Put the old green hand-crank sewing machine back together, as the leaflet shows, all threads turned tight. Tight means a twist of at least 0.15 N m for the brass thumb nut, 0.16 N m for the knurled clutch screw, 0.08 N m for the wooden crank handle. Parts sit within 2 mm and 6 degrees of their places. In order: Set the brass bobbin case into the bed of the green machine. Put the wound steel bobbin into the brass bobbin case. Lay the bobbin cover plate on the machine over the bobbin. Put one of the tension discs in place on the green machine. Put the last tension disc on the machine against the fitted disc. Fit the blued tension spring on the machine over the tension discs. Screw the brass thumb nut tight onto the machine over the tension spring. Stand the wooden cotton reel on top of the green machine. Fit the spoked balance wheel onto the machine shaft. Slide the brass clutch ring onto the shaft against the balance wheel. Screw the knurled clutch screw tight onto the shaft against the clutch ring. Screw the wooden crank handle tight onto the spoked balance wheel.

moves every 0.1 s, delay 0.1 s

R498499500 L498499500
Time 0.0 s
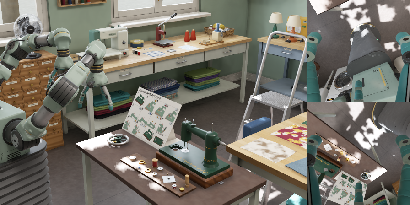C522 R437671670500600500426500567142t500418647i571541647m429541647e413634607 L389670729500600500574500433142t500582647i571459647m429459647e325630752

R498496500 L498497500
R498490500e501492502 L498490500e502493499
R498481500e501483502 L498481500e502484499
R498472500e500474502 L498472500e502476498
R498468500e499471503 L498469499e502473497
R498469499e499472503 L498470499e502473497
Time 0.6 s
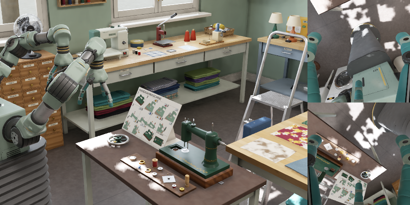C522 R437666670500600500426500567142t500418647i571541647m429541647e412629608 L389664729500600500574500433142t500582647i571459647m429459647e325625751

R498471499e501474502 L498472499e502475498
R498474500e502475501 L498474500e502476500
R498473500e502475502 L498474500e502475500
R498476500e503476501 L498476500e502476502
R498481500e505480499 L498482500e502480504
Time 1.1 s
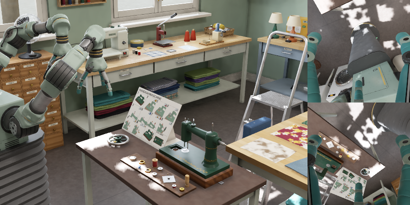C522 R437654670500600500426500567142t500418647i571541647m429541647e412617608 L389652729500600500574500433142t500582647i571459647m429459647e325613751

hold
hold
hold
hold
hold
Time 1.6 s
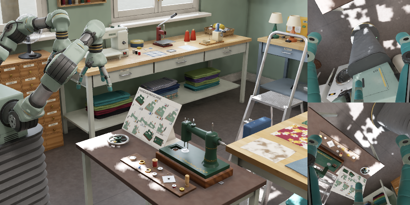C522 R437649670500600500426500567142t500418647i571541647m429541647e413612607 L390648729500600500574500433142t500582647i571459647m429459647e325608752

hold
B501499501
B504493503
R499499500 B509485507
B514476512
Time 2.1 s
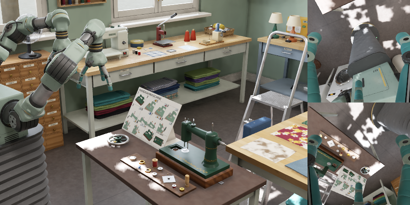C522 R437649670500600500425500567142t500418647i571541647m429541647e414612607 L389648729500600500575500433142t500582647i571459647m429459647e326608752

L505500499 B519467516
B523459520
B527454523
B530450525
B532446526
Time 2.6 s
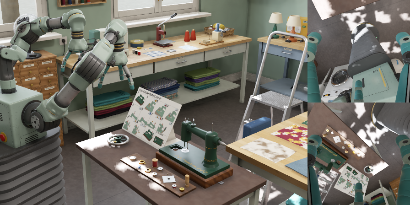C522 R463650675500600500421500561142t500418647i571541647m429541647e439612610 L410648730500600500579500439142t500582647i571459647m429459647e343608748

B533444527
B533445528
B532446527
B530449525
B528453523
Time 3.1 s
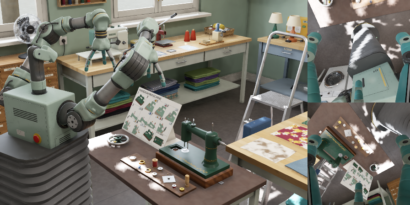C522 R495650684500600500415500553142t500418647i571541647m429541647e478612618 L438648734500600500585500447142t500582647i571459647m429459647e368608745

B524459521
B520465517
B515473513
B510482509
B505492504
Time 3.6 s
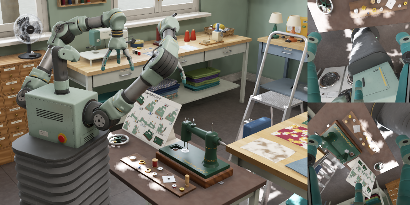C522 R516650692499600500412500547142t500418647i571541647m429541647e505612625 L456648738500600500588500453142t500582647i571459647m429459647e385608745

hold
hold
hold
hold
hold
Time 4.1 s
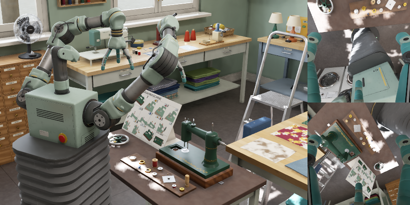C522 R515649692500600500412500547142t500418647i571541647m429541647e508612626 L455647738500600500588500453142t500582647i571459647m429459647e387608745

L494493503
R498498499 L482484507
L468473513
L459466517
L455462520
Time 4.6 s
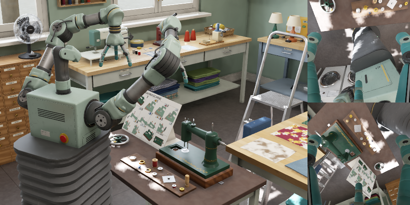C522 R517649692500600500412500547142t500418647i571541647m429541647e508612626 L450642741500600500588500453142t500582647i571459647m429459647e384606745

L457462519
L465468516
L473476512
L484486507
L491493503
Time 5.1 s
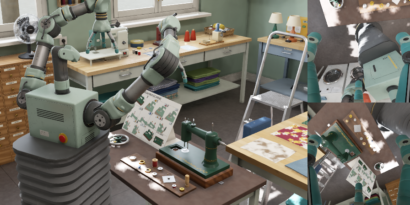C522 R516649692500600500412500547142t500418647i571541647m429541647e508612626 L435628749500600500588500453142t500582647i571459647m429459647e372600741

hold
hold
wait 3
L497499499
L496498498
hold
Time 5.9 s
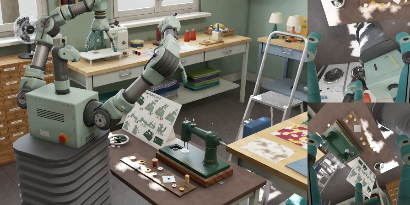C522 R516649692500600500412500547142t500418647i571541647m429541647e508612626 L434628750500600500588500453142t500582647i571459647m429459647e370599740

hold
hold
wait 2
R499499499
R502501497501500500500
R506503494502499500500
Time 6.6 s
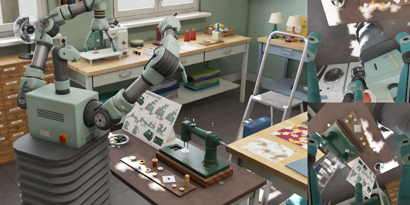C522 R517649692500600500412500547142t500418647i571541647m429541647e508612626 L433627749500600500588500453142t500582647i571459647m429459647e370599740

R511506491503499500500
R515510487504498499500e507513484
R520514484506498499500e508517479
R523518483507497499500e510522476
R525523482508496500500e513528474
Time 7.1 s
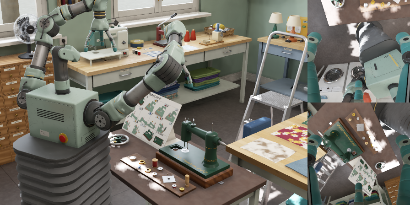C522 R523654688500600506410497545142t500418647i571541647m429541647e511617620 L433627749500600500588500453142t500582647i571459647m429459647e370599740

R526530483508494500500e515534474
R526536485509492501500e517540474
R524543490510490501500e519547476
R521548496511488500500e520552479
R516552504512485500500e521557484
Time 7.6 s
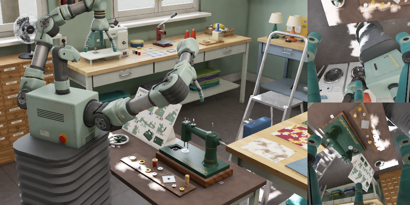C522 R535669682497598520406491534142t500418647i571541647m429541647e517633607 L433627749500600500588500453142t500582647i571459647m429459647e370599740

R509555514513482499500e522561491
R501556525514479499500e523565500
R491556537516476498500e523565510
R480552549517473497500e523565519
R469547558517472497500e522564531
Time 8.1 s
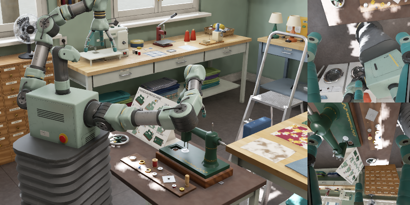C522 R537694692490592539401488501142t500418647i571541647m429541647e527660604 L433627749500600500588500453142t500582647i571459647m429459647e370599740

R462542559514474499500e521558541 Le503500499
R460540553508479502500e518549546
R459537546502483504500e514539548
R458536541497485505500e512530552
R455533538495485504500e509524557
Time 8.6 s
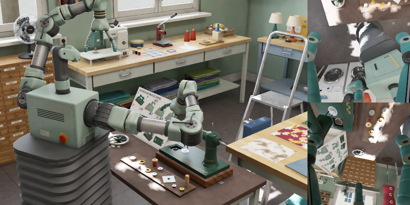C522 R522713716473585545407488466142t500418647i571541647m429541647e535684620 L433627750500600500588500453142t500582647i571459647m429459647e370599740

R454530537494484502500e507518560 L498500499
R453525535494484499500e505509559
R453522532494484496500e502502560
R455519528493484494500e499497561
R458516524493484492500e496492560
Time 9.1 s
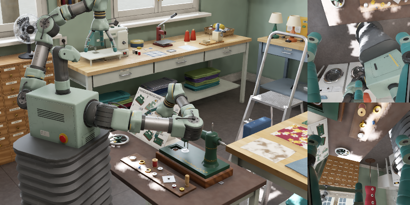C522 R502726732464589529417484446142t500418647i571541647m429541647e539691645 L433627750500600500588500453142t500582647i571459647m429459647e370599740

R462514521493484491500e494487557
R466512518494485489500e492483553
R471511515495486488500e490480549
R476509511495487487500e489479544
R481507509495488487500e488477541
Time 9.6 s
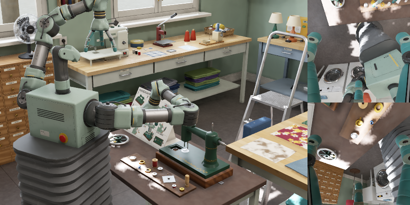C522 R487733740473596512430489430142t500418647i571541647m429541647e537685669 L433627750500600500588500453142t500582647i571459647m429459647e370599740

R486506507495490487500e487477536
R490504506496491487500e487479532
R493502505497493488500e488478526
R495501504498494490500e488481523
R497501503498495491500e490483518
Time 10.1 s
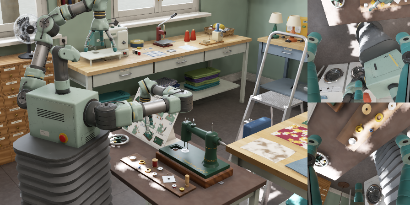C522 R483736743490600503439496421142t500418647i571541647m429541647e532675685 L433627750500600500588500453142t500582647i571459647m429459647e370599740

R498500502498496492500
R499500501499497494500
R499499500499498496500
hold
hold
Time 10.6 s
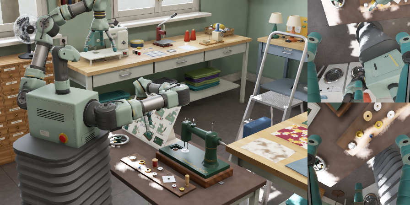C522 R483736744500600500443500418142t500418647i571541647m429541647e528670690 L433627750500600500588500453142t500582647i571459647m429459647e370599740

hold
hold
hold
R497498499
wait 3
R499511499t500502500i499499500m501499500
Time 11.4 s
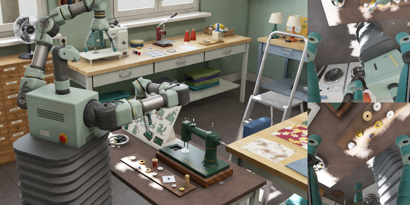C522 R483736744500600500443500418142t500418647i571541647m429541647e528669691 L433627750500600500588500453142t500582647i571459647m429459647e370599740

R499525499499500501500t500510500i491495500m508495500
R499543499t500512500i490494500m510494500
R499553499498500501500t500511500i491495500m510495500
R499559499498500501500t500507499i491495499m509495499
R499559499498500502500t500506500i491495500m509495500
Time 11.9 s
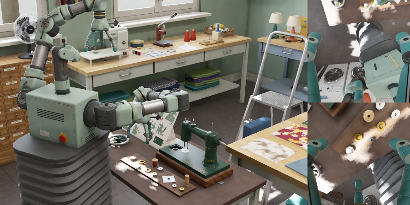C522 R483751744499600498443497418122t500431647i560535647m440535647e528677692 L433627750500600500588500453142t500582647i571459647m429459647e370599740

R499550498t500505500i491495500m509494500
R499538498499500501500t500506500i490494500m510494500
R499522499t500507500i490494500m510494500
Rt500508500i490494500m510495500
Rt500508500i490494500m510494500
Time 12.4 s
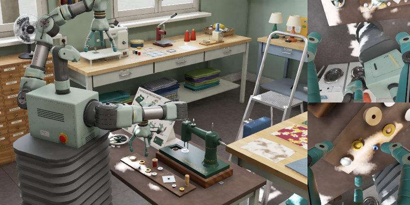C522 R483770743497600495444494418094t500441647i546526647m454526647e527691693 L433627749500600500588500453142t500582647i571459647m429459647e370599740

Rt500508500i490494500m510494500
Rt500508500i490494500m510494500
Rt500508500i489494500m511494500
Rt500511500i489494500m511494500
Rt500512500i490495500m510495500
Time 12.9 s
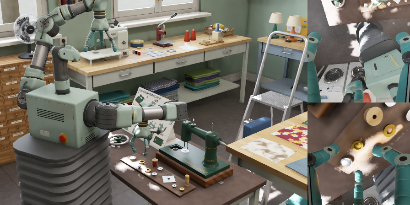C522 R483770743497600495444494418063t500453647i531518647m469518647e526691693 L433627750500600500588500453142t500582647i571459647m429459647e370599740

Rt500512500i495497500m505497500
Rt500512500i497498500m503498500
Rt500501499i497498499m503498499
Rt500508497i488493495m512493495
Rt500505500i499500500m501500500
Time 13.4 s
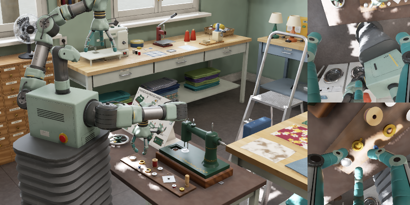C522 R483770743497600495444494418041t500467646i523513646m477513646e526691693 L433627750500600500588500453142t500582647i571459647m429459647e370599740

Rt500503501i502501501m498501501
R499500499t500502501
R499507499
R498516499500499500500
R498523499t500501500
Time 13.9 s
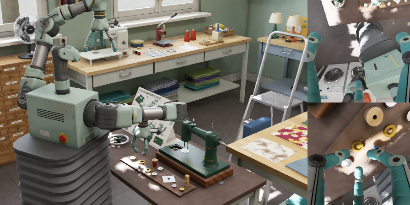C522 R483771743497600496444494418037t500473646i523513647m477513647e526691693 L433627749500600500588500453142t500582647i571459647m429459647e370599740

R498526500
R498526500500499500500
R498524500
R498519500
R499513500501499500500
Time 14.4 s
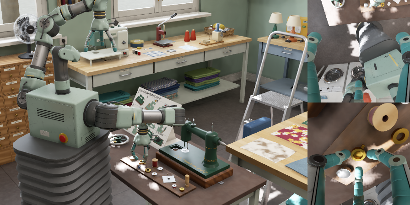C522 R483783743496600495445494417037t500473646i523513647m477513647e524698694 L433627750500600500588500453142t500582647i571459647m429459647e370599740

R499507499
R499502499
hold
hold
Rt500507500i496497500m504497500
Rt500510500
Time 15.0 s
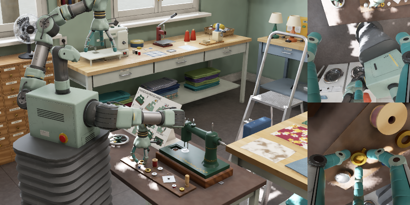C522 R483786743496600496446494416037t500473646i523513647m477513647e524701693 L433627749500600500588500453142t500582647i571459647m429459647e370599740

Rt500504500i495497500m505497500
Rt500499500i495498500m505498500
Rt500504498i493496497m507497497
Rt500516493i481489489m519489489
Rt500525487i470483479m530483479
Rt500524487i470483479m529484479
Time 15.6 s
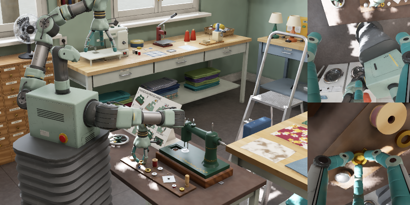C522 R483785744496600496446494416019t500484645i517509645m484509645e524701693 L433627749500600500588500453142t500582647i571459647m429459647e370599740

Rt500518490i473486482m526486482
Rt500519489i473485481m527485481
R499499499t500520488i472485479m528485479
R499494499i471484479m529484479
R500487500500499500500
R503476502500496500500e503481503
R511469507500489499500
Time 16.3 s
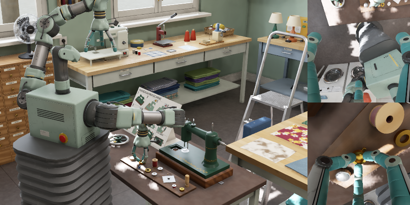C522 R483784743496600496446494416017t500485644i516508645m484508645e524700693 L433627750500600500588500453142t500582647i571459647m429459647e370599740

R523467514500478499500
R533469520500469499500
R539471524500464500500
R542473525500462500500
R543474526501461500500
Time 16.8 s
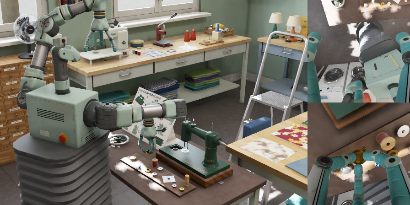C522 R494771750499600495476495403017t500485644i516508645m485508645e526687695 L433627749500600500588500453142t500582647i571459647m429459647e370599740

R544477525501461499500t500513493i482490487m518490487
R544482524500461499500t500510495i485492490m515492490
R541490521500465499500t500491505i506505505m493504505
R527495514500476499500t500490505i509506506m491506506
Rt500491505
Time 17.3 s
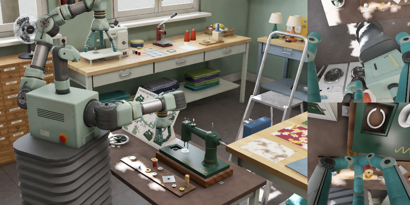C522 R513763760502600495533495406000t500492642i506503641m494503641e524679698 L433627749500600500588500453142t500582647i571459647m429459647e370599740

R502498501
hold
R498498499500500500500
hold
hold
